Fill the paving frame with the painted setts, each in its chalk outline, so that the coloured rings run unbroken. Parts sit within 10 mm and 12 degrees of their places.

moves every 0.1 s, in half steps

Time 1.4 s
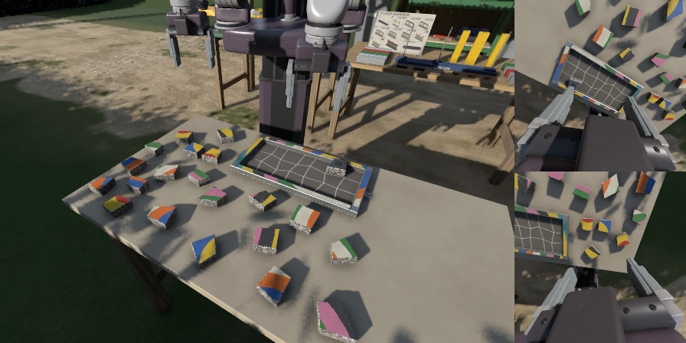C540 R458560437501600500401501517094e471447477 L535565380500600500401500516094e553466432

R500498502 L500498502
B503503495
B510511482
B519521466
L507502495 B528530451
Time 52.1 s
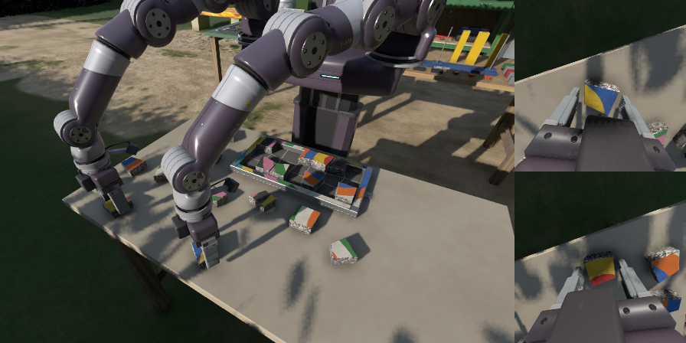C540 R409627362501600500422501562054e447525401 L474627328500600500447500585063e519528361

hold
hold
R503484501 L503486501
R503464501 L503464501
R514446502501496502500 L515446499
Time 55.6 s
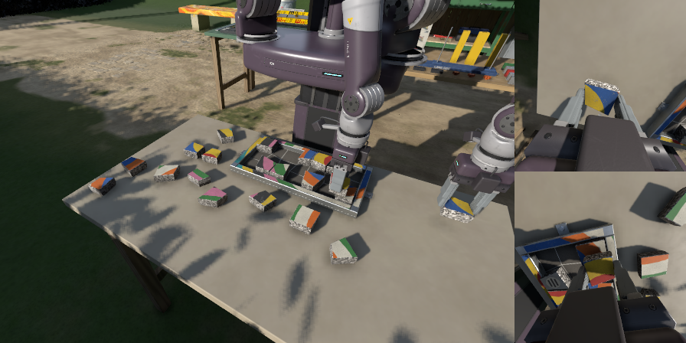C540 R558616372500600500447500415048e541495396 L622616351500600500407500537057e624489347

hold
R497498504 L495498503
hold
hold
hold
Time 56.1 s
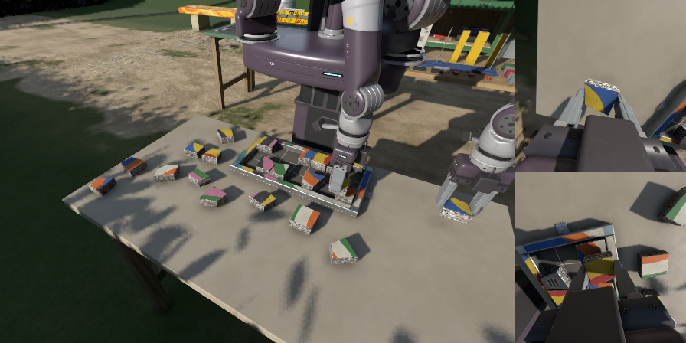C540 R558616372500600500447500415048e541495396 L621616351500600500407500537057e623489346

B496500500
B484502500
R500496504 B468504500
L505494511 B456505501
B450505501
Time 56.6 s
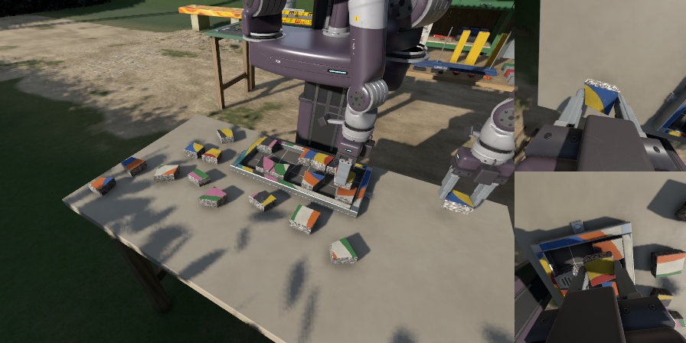C540 R565616381500600500447500415048e548495406 L628616360500600500407500537057e631489357

B451505501
B459505500
B474503500
B490501500
hold
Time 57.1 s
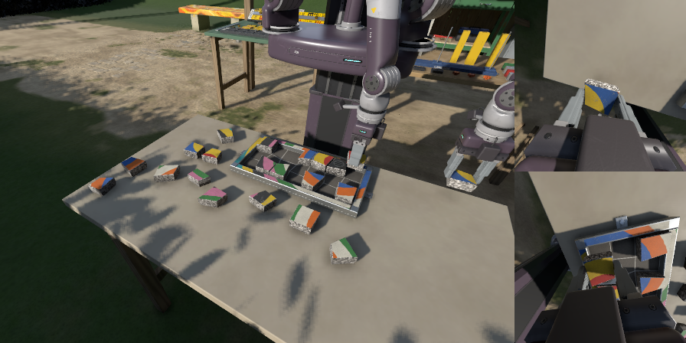C540 R577615397499600500447499415048e559495420 L640615376500600500407500537057e641489371

hold
hold
hold
hold
hold
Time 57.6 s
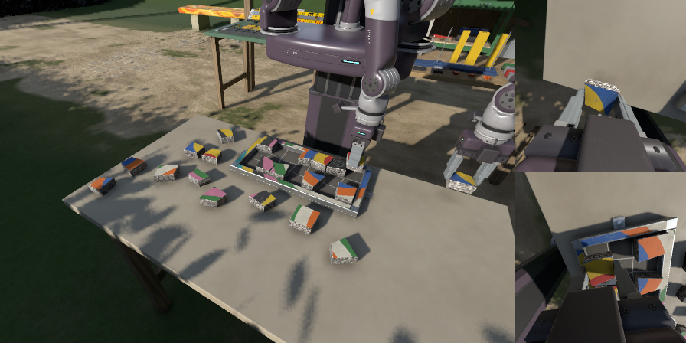C540 R576616396500600500447500415048e559495420 L640616375500600500407500537057e642489371

hold
R498498501
R504498500
R510500502
R508516503
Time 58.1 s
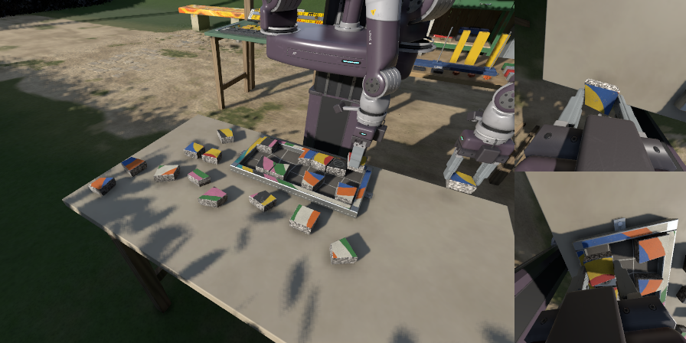C540 R577616396500600500447500415048e559495420 L639616375500600500407500537057e641489371

R503534501
R498538501
R498532501
R499518503
R499504503
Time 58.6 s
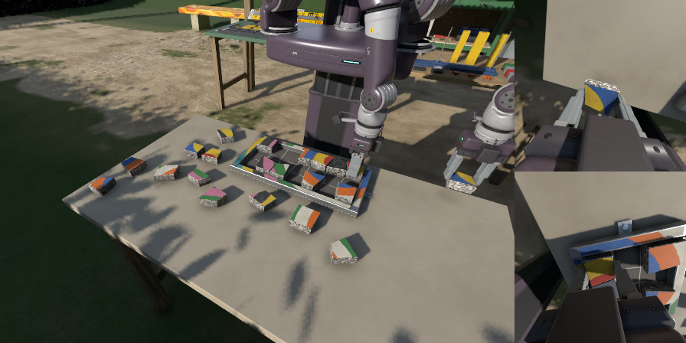C540 R577625396500600500447500415048e561503419 L639616375500600500407500537057e641489371

hold
hold
R499498503500498500529
hold
R499498503500500500500
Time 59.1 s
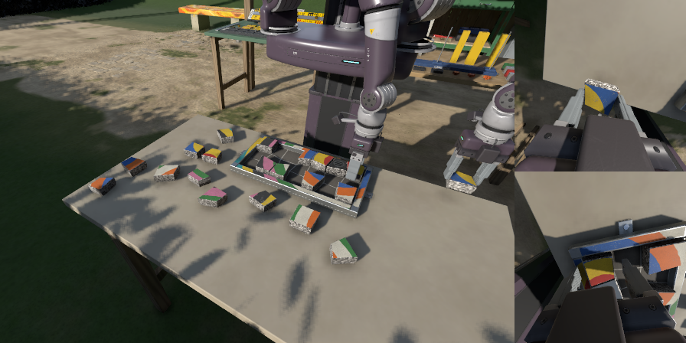C540 R577625396500600500448500415077e561503419 L639616375500600500407500537057e641489371

hold
R498490501 L489494492
R498474501 L472486469
R488466508500508500500 L451484442
R469466518500520500500 L427486416
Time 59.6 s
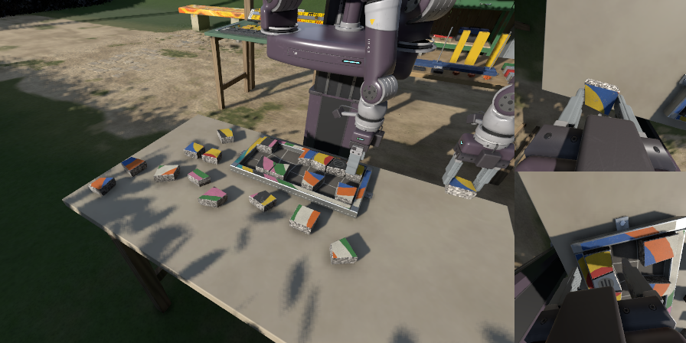C540 R576619397500600500444500417077e560499419 L632614366501600500407500537057e633487367

R444474530499536498500 L411490401
R419482544500554500500 L404494400
R402488555500566500500 L404496409
R394494561500570500500 L405494420
R391498563502572499500 L404494441
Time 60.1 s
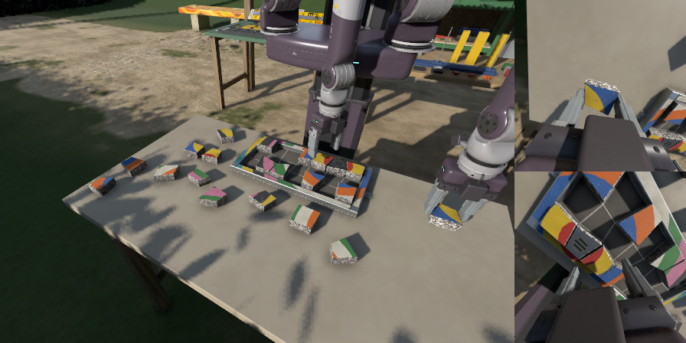C540 R551616409500600499409500459077e548490420 L607613341501600501407501537057e607488358

R391500563503574501500e429494486 L404496463e460506495
R391500565502574499500e420498484 L407498488e432508502
R391500565500574500500 L409498509
R391500563501572502500 L411496533
R389500564501574502500 L412496557
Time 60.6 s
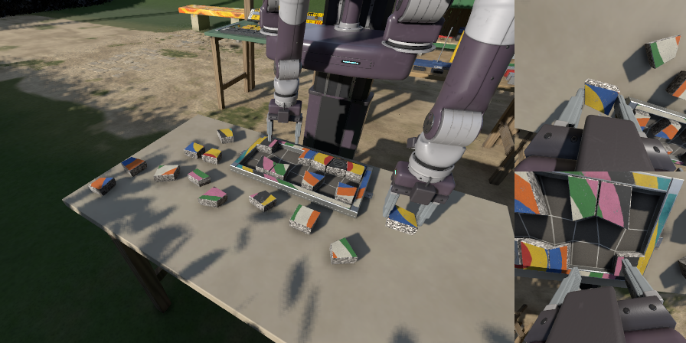C540 R521616425501600500404501527077e523489418 L582613342501600500407501537057e587488360

R389500564501574502500 L414498583
R389500564501574502500 L415498603
R389502564501574502500 L417498621501500502500
R391504563502574504500 L422500639
R393504559502570504500 L426504648
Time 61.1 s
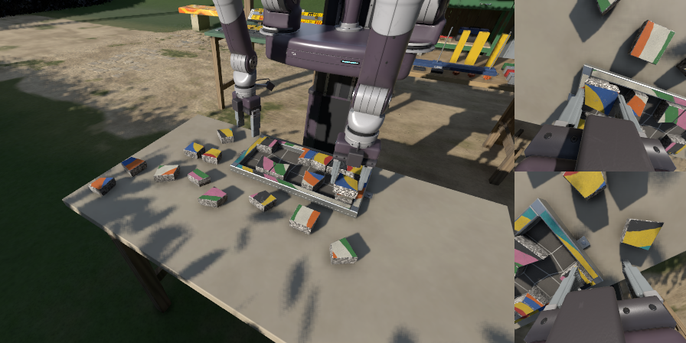C540 R491616442501600499444501583077e485491430 L559614372501600499407501537057e563486373

R402506555502564504500 L432506643
R420508546502554504500 L447506622
R440510532501540502500 L464508589
R464508518501524502500 L480506554
R487502506 L494502523
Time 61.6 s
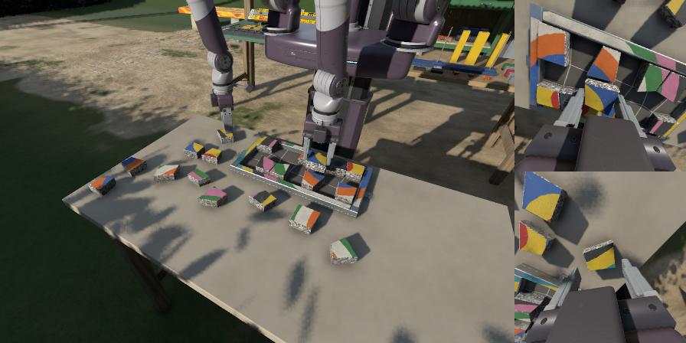C540 R474619451501600499479501598077e467492448 L547616397500600500407500537057e543489394

hold
R502498499501500502500
hold
hold
hold
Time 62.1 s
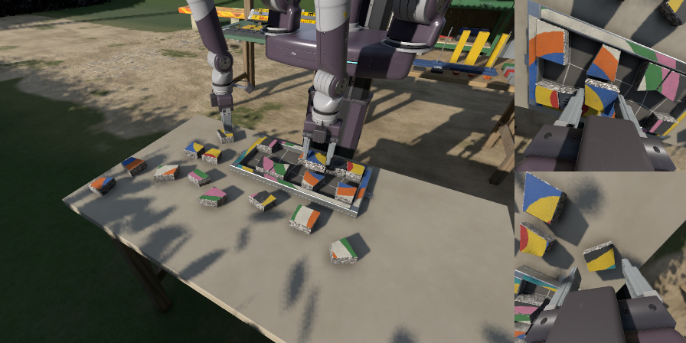C540 R474619451500600500479500598077e467492448 L547616397500600500407500537057e542489394

hold
R505498497 L504498498
hold
L504498500
hold
hold
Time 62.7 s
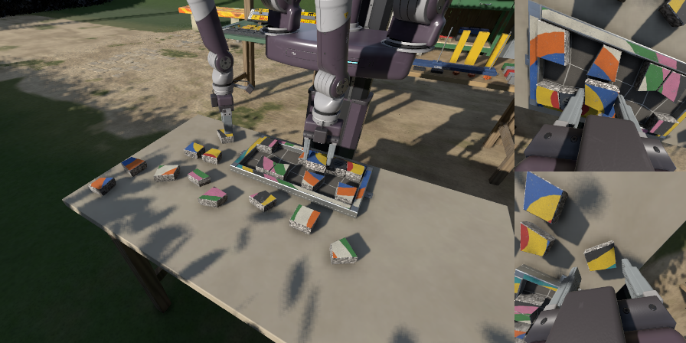C540 R475619450500600500479500598077e468492447 L547616396500600500407500537057e542489394

R499508503 L504500503
R496520504 L505504502
R497526504 L504518500
R501526502 L503532501
R503522501 L503534501
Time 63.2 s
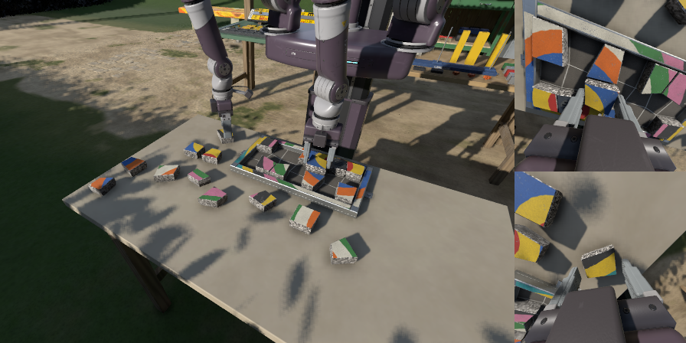C540 R474624451500600500479500598077e466498447 L548620397500600500407500537057e541493393

R503514501 L503530501
R503506501 L503516501
hold
L503498501
hold
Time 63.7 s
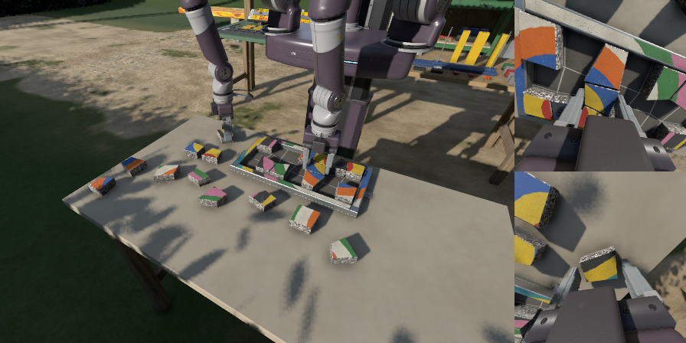C540 R474626451500600500479500598077e465500447 L548624397500600500407500537057e540498392

R502498499500500500470 L503500501500500500521
hold
hold
L502498499
R503494501 L502494499
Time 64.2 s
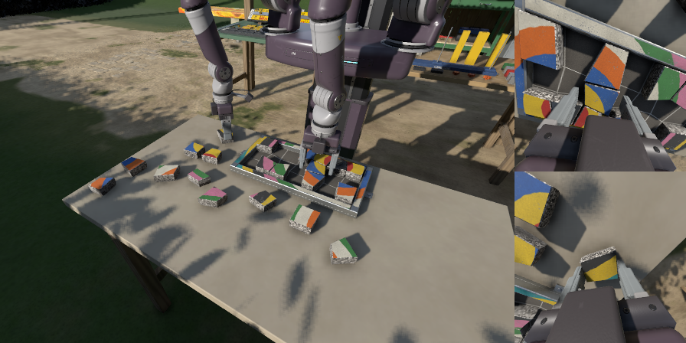C540 R474626451500600500479500598060e465500447 L548625397500600500407500537078e540498392

R503476501e499496498 L503482501e513482509
R502456499500498500500e511456504 L502468499500498500500
R507446492500482500500 L499466489500490500500
R515446481500464500500 L496472478500478500500
R523458466500440500500 L489480461500464500500
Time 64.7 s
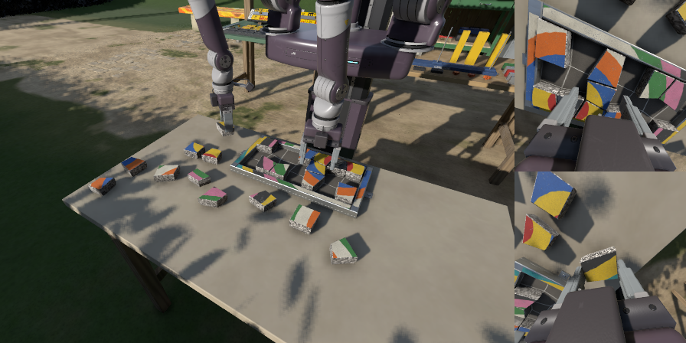C540 R475616449500600500466500594060e469489446 L547618394500600500404500529078e544491392

R528472453500420500500 L484486445500452500500
R532488446500410500500 L481494440500446500500
R533494446500404500500 L481498438498444501500
R532498448500406500500 L481498440498446501500
R529498450497412499500 L483498444500448500500
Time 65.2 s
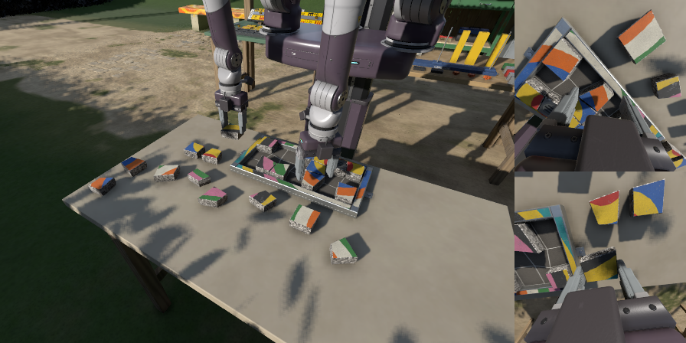C540 R483613435500600501407500538060e482486434 L542616378500600500402500480078e548490384

R531498449497410499500 L483498444500448500500
R532498446500404500500 L481498440498446501500
R532500444500402500500 L481498436498444501500
R532502444498402501500e536506460 L482500437498442501500
R532504446498408501500e530506456 L481504440498446501500e503510487
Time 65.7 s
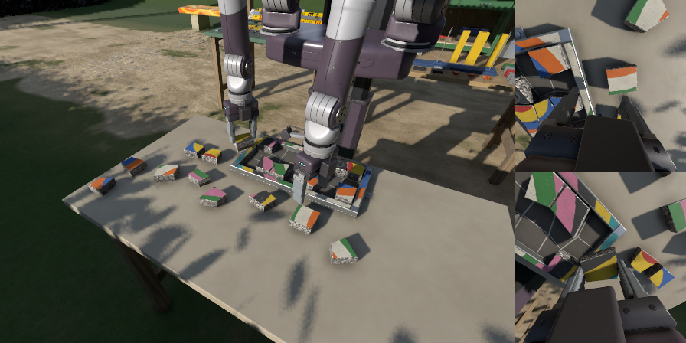C540 R492613420500600500413500451060e493486424 L537616361500600500425500433078e551493377

R529506450499416498500e525508456 L482506446500450500500e506526486
R523508462499432498500e520510468 L488508457500460500500
R516506474498452501500e514510479 L489506470498472501500
R510504488498472501500 L495504485498486501500
R504502498
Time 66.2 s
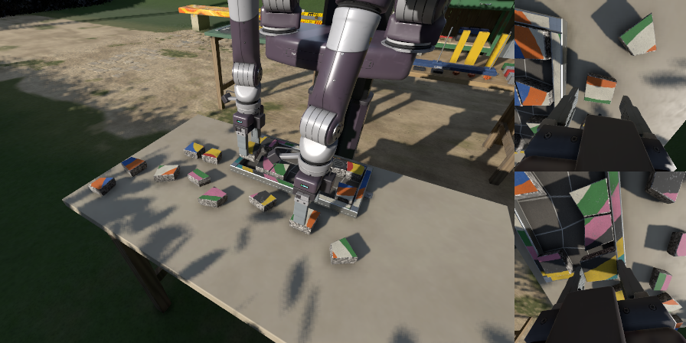C540 R497615411500600500451500413060e499488417 L533619350500600500451500413078e552498374

hold
L501498502
L500498500500500500500
R499498498500498500500 L501506502
R497502495 L501516506
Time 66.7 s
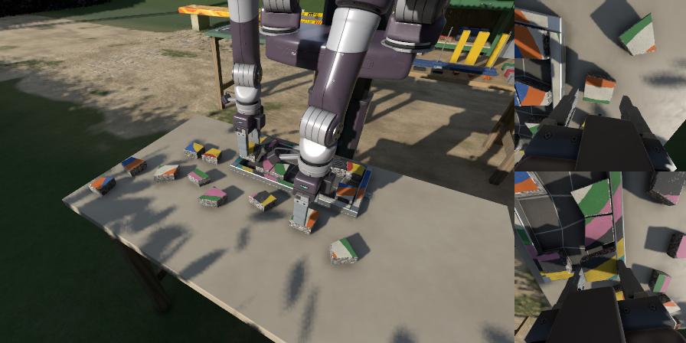C540 R497615410500600500452500412060e498489416 L533619350500600500451500413078e552499373

R497514495 L501524506
R500528500 L501528502
R501534502 L501526502
R503532501 L502518504
R503520501 L501508502
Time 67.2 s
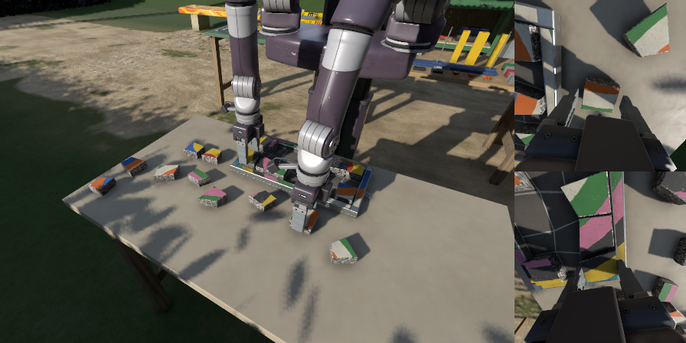C540 R497623409500600500452500412060e497496414 L533626351500600500451500413078e551505373

L501502502
R501498502
hold
R501498502500500500516 L503498501500500500470
hold
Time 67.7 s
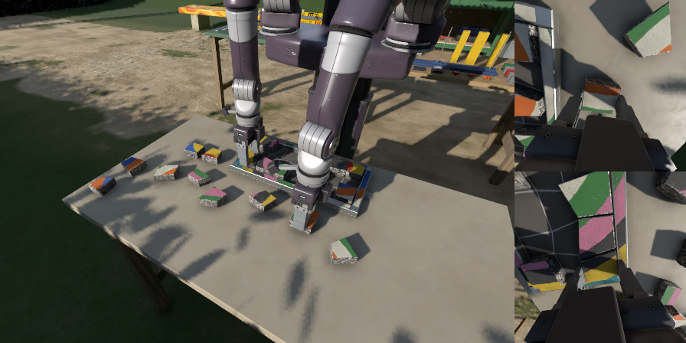C540 R497624409500600500453500412074e497497414 L533627351500600500451500413060e551505373

R501498502
hold
hold
R501486502 L501482502
R500470500 L501460502
R488466499500506500500 L501446515
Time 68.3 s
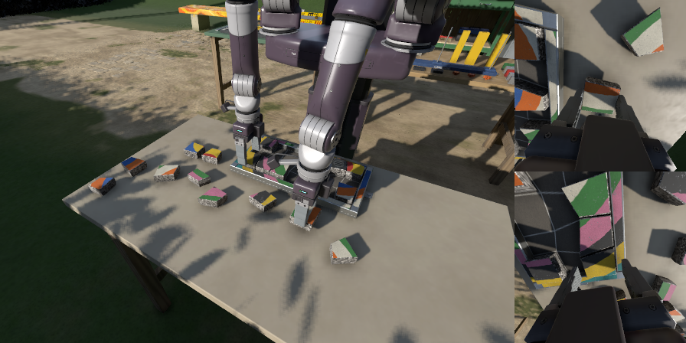C540 R496620409500600500452500412076e498494414 L533622351500600500451500413060e552502373

R469470495500516500500 L501444538
R442476491500530500500 L501454564
R420484486500542500500 L499468588500500500500
R403490481500550500500 L499484606
R396496480500554500500 L500494614
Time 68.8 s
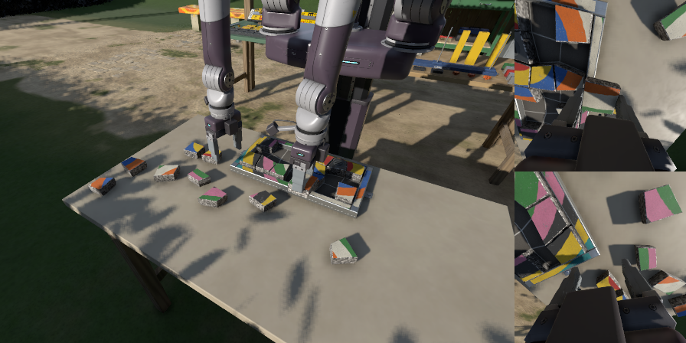C540 R477616405501600500424501435076e486490419 L533613372500600499451499413060e548489384

R395498481499556503500 L501498615
R395498481499556503500 L501498615
R396500480501556502500 L503500615
R399502481501554502500 L502502613
R403504481501550502500 L501502606499498498500
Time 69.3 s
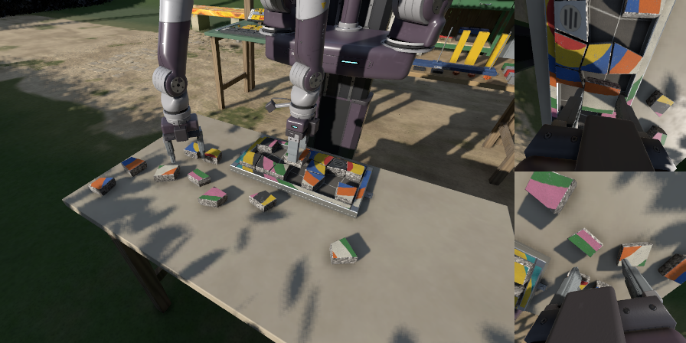C540 R448616399501600500402501481076e471497424 L533614403500600499451499413060e538487404

R409506483499548503500 L500504600
R426506485499540503500 L500506580
R450506489499528503500 L500508558503500501500
R471506492499516503500 L503506534
L502500513
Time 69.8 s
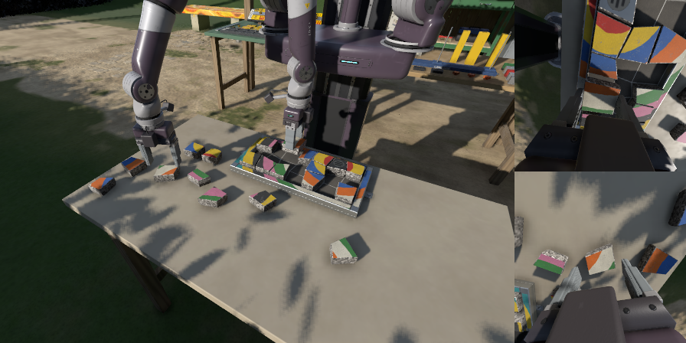C540 R433619396500600500400500508076e464506426 L533616419500600500452500412060e535489420

L502498504
hold
L503498501
R503504501500502500500 L503500501500502500500
R503514501500504500500 L502502499
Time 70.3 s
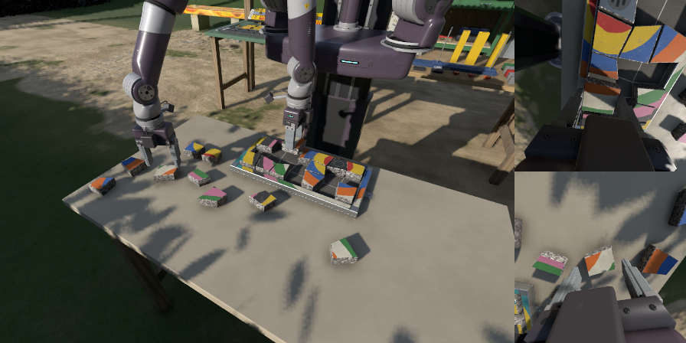C540 R433620396500600500400500509076e464507426 L533616419500600500451500413060e535489420

R504524500 L502512499500502500500
R505528502 L502526499
R503524501 L503534501
R501518502 L503534501
R503510501 L503522501
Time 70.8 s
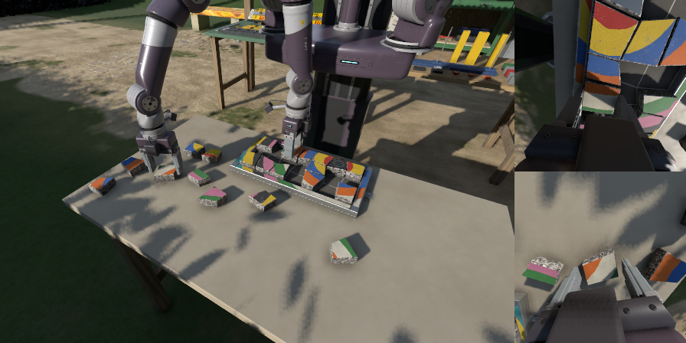C540 R433626396500600500400500510076e464513426 L532624419501600500451500413060e532496420

hold
L504498500
hold
R503498501500500500470 L503498501500500500510
L503500501
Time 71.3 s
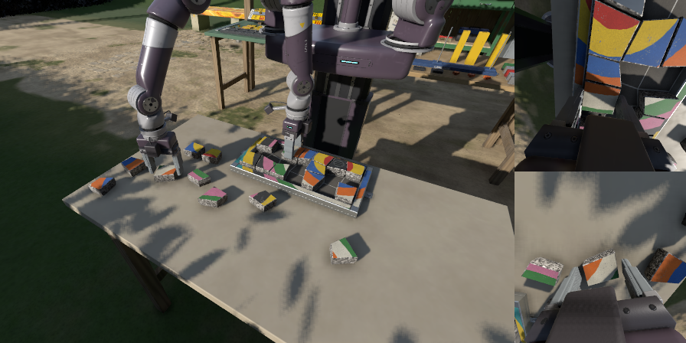C540 R433627396500600500400500510062e464514426 L533625419500600500451500413070e532497420

hold
hold
hold
R503482501 L503488501
R503462501 L503472501
R515446499501496502500 L505464487498504501500
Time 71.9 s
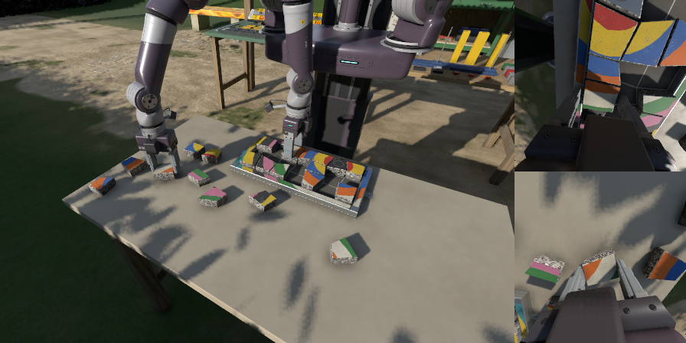C540 R433623396500600500400500510060e464510426 L532622419500600500451500413070e533495420

R541442497501488502500 L509468464498512501500
R575452494500476500500 L516476434500520500500
R605466491501466497500 L522482404500528500500
R624482490502460499500 L524490386500534500500
R636492491502456499500 L526496376500538500500
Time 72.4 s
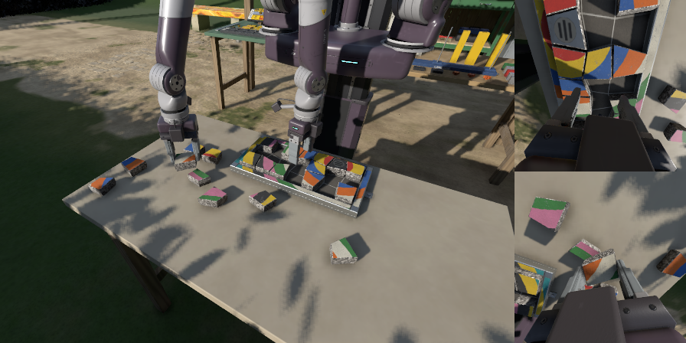C540 R454613394499600500401499486060e476495422 L536616399500600500433500425070e540489401

R641496493501454497500 L527498375500540500500
R641496493499454498500 L527498375498540501500
R640498491499456498500 L526498371498538501500e557508421
R641498493501456497500 L524496368500538500500
R641500493501454497500 L525498370500540500500
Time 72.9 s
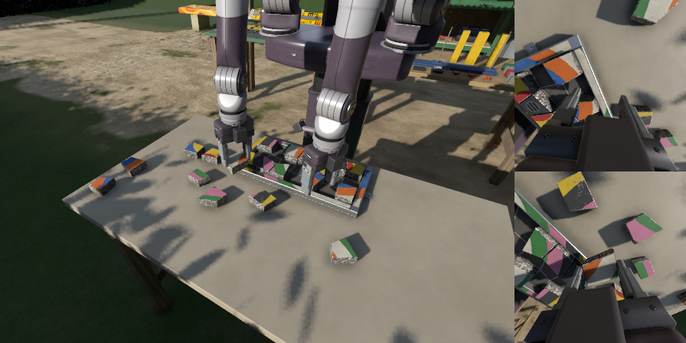C540 R492613392499600500415500447060e499489414 L544616364500600501411500454070e555491377

R640500491499454498500 L527500370497540499500
R632504492499456498500 L525502378497538499500
R622506493501460497500 L523504388497534499500
R598508496501468497500 L518506411497528499500
R572508498499476498500 L513508436497520499500
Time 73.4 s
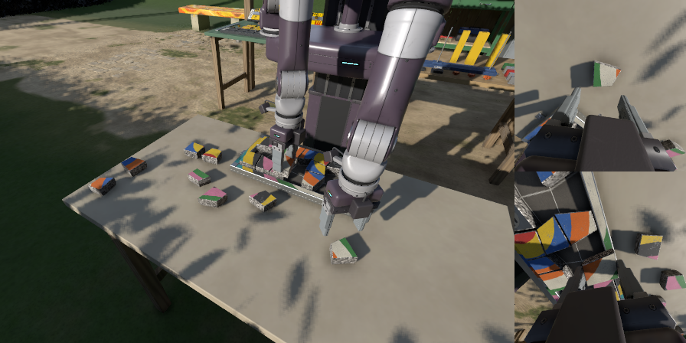C540 R525614390500600501441500419060e524490410 L551617333500600501401500486070e566499364

R542506499499486498500 L506506463498512501500
R516502501 L500502487
R503498501
L497498504497500499500
hold
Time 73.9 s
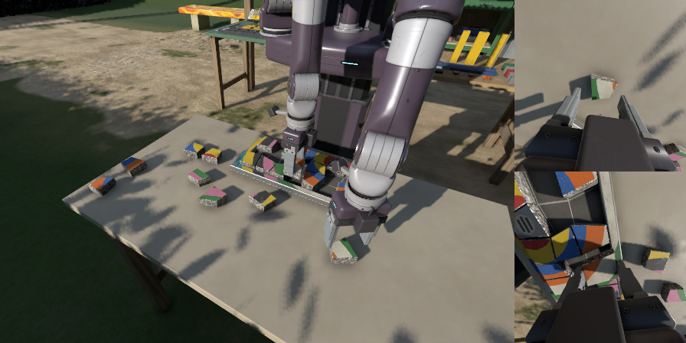C540 R530615390500600500446500416060e528491410 L551619328500600500400500491070e568502362

hold
L501498502
hold
hold
R497498504 L497498504
hold
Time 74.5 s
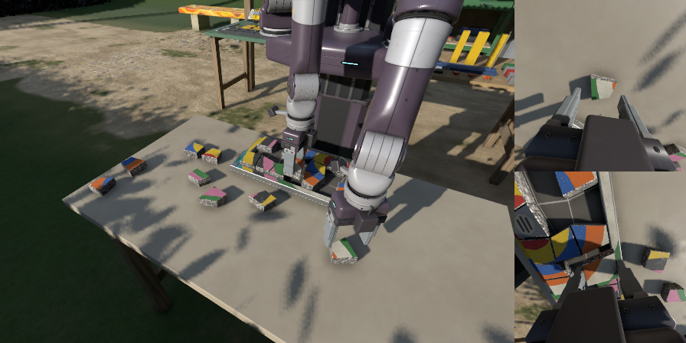C540 R530616390500600500446500416060e527491410 L551619328500600500400500491070e567502362

hold
R502498504
R504500504 L497508499
R507504505500498500500 L496518497
R506516504 L496524497
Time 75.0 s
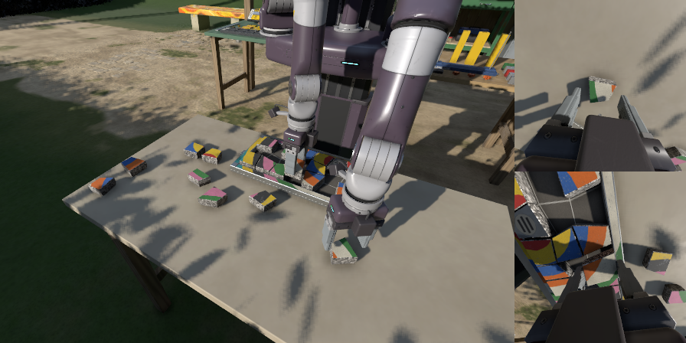C540 R531617390500600500447500415060e528492410 L551621328500600500400500491070e567505362

R501530502 L498526501
R498534501 L498522501
R499530503 L499516503
R499516503
hold
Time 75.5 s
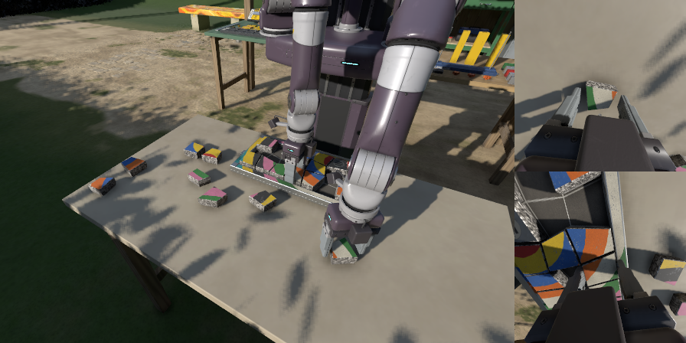C540 R531624390500600500447500415060e529499407 L550626327500600500400500491070e567510361

hold
hold
R501498502500500500514 L499498503500500500468
hold
hold
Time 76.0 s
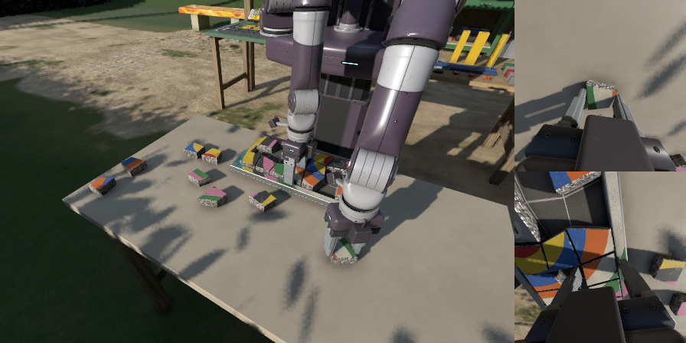C540 R531624390500600500447500415074e529499407 L550626328500600500400500491051e567510361

hold
R499496503 L501494502
R499482503 L501476502
R497468504498502501500 L500454504500502500500
R487466504498510501500 L496444515500516500500
R470470503500522500500 L492446529500534500500
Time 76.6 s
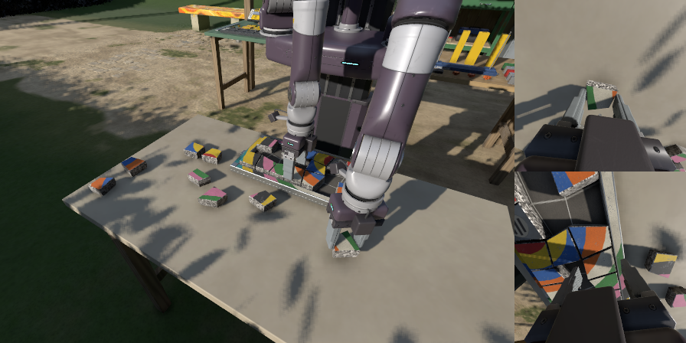C540 R530619390500600500444500417074e528494409 L550619329500600500400500496051e567502363

R450478502500536500500 L485458546500558500500
R434486502500546500500 L480472559501576497500
R424494504500554500500 L479484566501586497500
R422496505500558500500 L478494569500590500500
R422498505501558502500 L479498571500594500500
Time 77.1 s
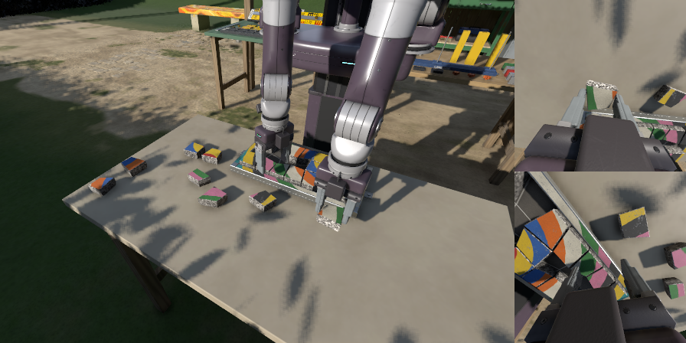C540 R513616390501600500414500449074e514491410 L545612344500600499421500562051e562492370

R421498503501558502500 L480498572500594500500
R419498504499558503500 L480498572502592499500
R421498503498558501500 L480498572502592499500
R421500503500558500500 L479498571500592500500
R421500503501558502500 L479498571500594500500
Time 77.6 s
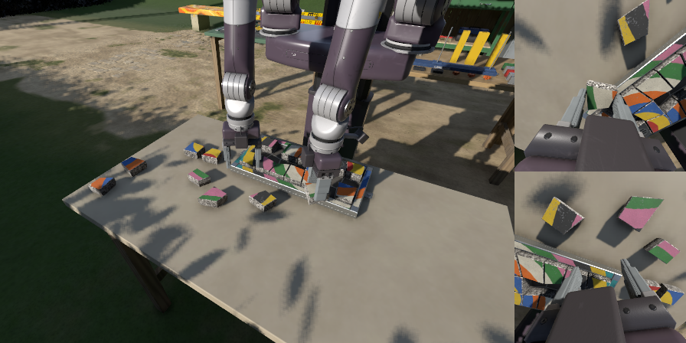C540 R491616391501600500400501502074e497492413 L539613363500600499499501600051e554489380

R421498503501556502500 L480498572502592499500
R423498502499556503500 L481496570501592502500
R421500503499558503500 L481498570501592502500
R423502502501558502500 L479498571500592500500
R428504502500554500500 L479498571500592500500
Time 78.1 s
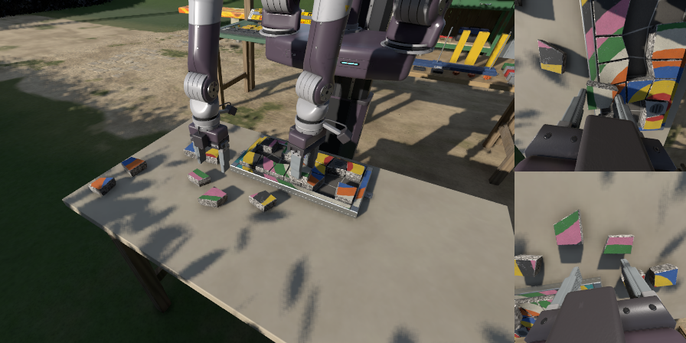C540 R469616391500600500416500554074e484496417 L533612382500600500576500565051e546487392

R436506502498548501500 L482498571500594500500
R452506502499536503500 L481500570500592500500
R470506502501522502500 L481502570500590500500
R487504502501512502500 L483504564500586500500
L486506558500576500500
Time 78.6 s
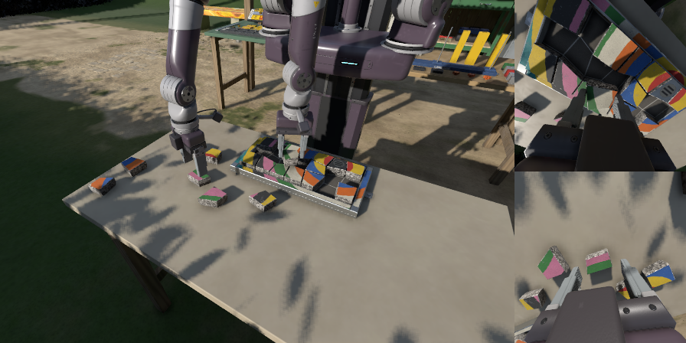C540 R457618391500600500435500576074e477500419 L528613400500600499599500484051e539487406

L491508545500558500500
L495508529501538502500
L499506516503520501500
hold
L504498500500500500500
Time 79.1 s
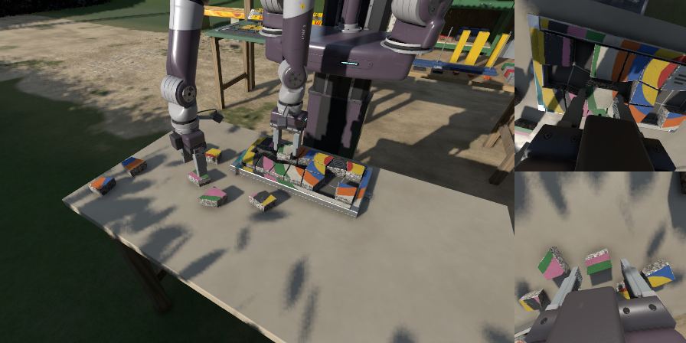C540 R457618391500600500436500576074e477500419 L525615407500600500588500453051e534489411

hold
hold
hold
R503496501
R504496498 L504500500
hold
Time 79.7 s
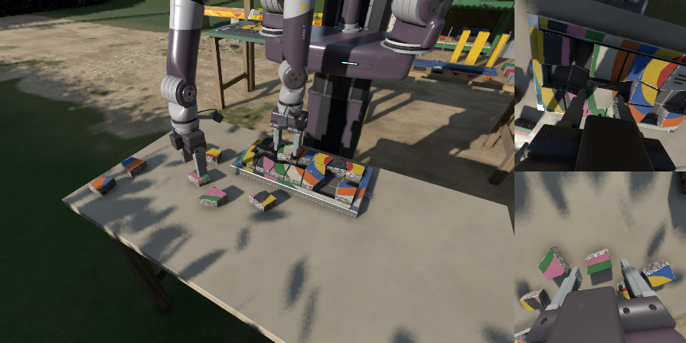C540 R458618391500600500436500576074e477500419 L526615407500600500588500453051e535488411

L504498500
hold
hold
R504510500 L504502500
R506520499 L504508500
R505526497 L504520500
